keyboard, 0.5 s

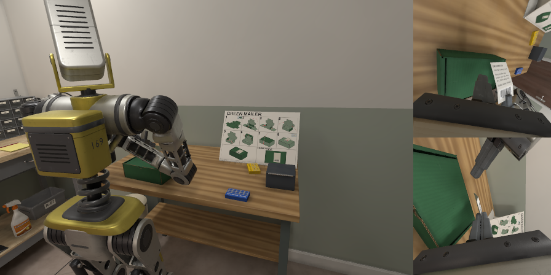R -281 345 1012, 37 45 81, 18 -89 41, 0. L -339 368 1108, 53 81 -26, 72 -59 -35, 0. Base. Camera 519, -1 30 95, 100 5 0

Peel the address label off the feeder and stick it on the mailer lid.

R> a21 s7 i1
